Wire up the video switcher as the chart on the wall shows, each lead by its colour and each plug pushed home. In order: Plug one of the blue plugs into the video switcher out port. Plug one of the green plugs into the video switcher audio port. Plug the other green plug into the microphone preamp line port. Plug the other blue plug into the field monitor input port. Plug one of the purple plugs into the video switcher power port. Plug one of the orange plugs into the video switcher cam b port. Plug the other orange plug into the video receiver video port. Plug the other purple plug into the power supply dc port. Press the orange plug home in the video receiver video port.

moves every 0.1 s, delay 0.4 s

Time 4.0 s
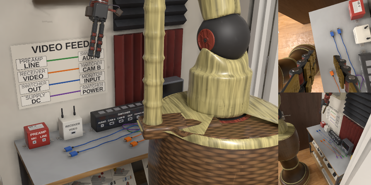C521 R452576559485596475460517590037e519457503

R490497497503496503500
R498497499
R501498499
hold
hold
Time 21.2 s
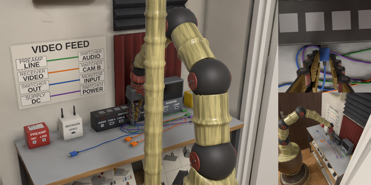C521 R494668604489597520586500550019e533543508

R495499509
R494499511
R500499500500500500500
R500499500502500501500
hold
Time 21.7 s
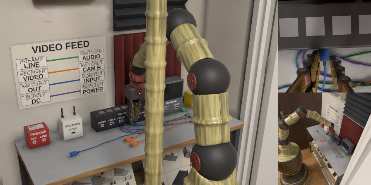C521 R493668605489598519586500551019e532544510

R500499500
hold
hold
R501499500502500502500
R501499499
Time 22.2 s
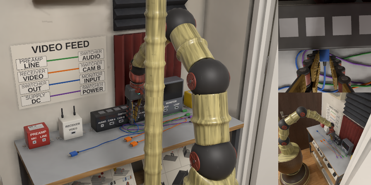C521 R493668605489598519586499551019e532544510

R501498499
hold
hold
R501498499500500500514
hold
hold
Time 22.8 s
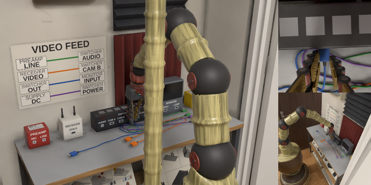C521 R493668605488597520586500551019e533544509

hold
hold
hold
hold
hold
R503495497500501500500
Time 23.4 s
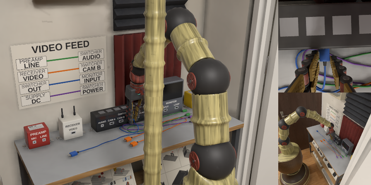C521 R493668605488597520586500551027e533544509

R507488493500502500500
R518481494502507501500
R532477501506516503500
R541481509510522506494
R541488516516524510500
R540494521518525512500
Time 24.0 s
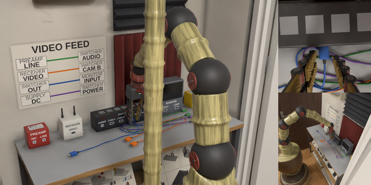C521 R494666604489597520587500550033e534542507

R541497523516526513500
R543498526510527513500
R545498527504528513500
R546499527497528511500
R545499525490527507500
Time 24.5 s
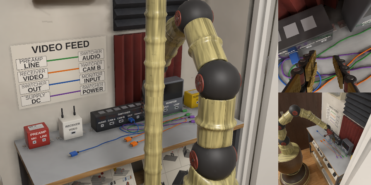C521 R514659610488588545599506514033e543536496

R542499523483526502500
R538500520478525498500
R535502518477525495500
R534505517480525493500
R530509515487522494500
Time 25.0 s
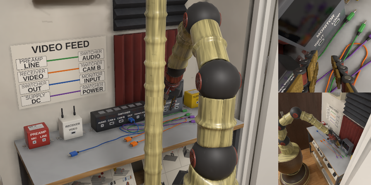C521 R537658623496586552590526465027e549539503

R524515512495517496500
R516515506499511498500
R507510501
R501504500
hold
